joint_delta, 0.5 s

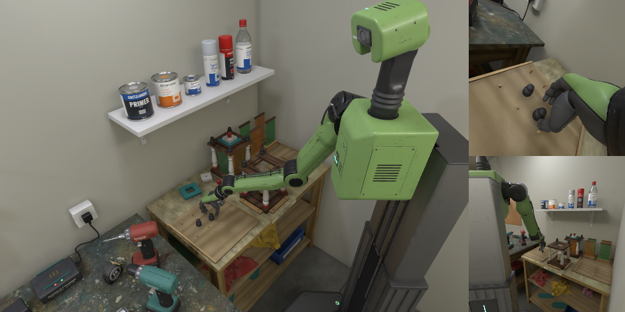R joints 18 12 57 -41 19, 572 -300 56, 0 0 -100, 94 -34 0, 41, tips 15 19 124, 24 74 125, 6 75 125, -10 40 66. Torso joints 868. Base. Camera 349 641 1067, 8 -81 -58, -100 -6 -5

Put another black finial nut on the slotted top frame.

R529493391581485499t500499500r500501499 B500500500
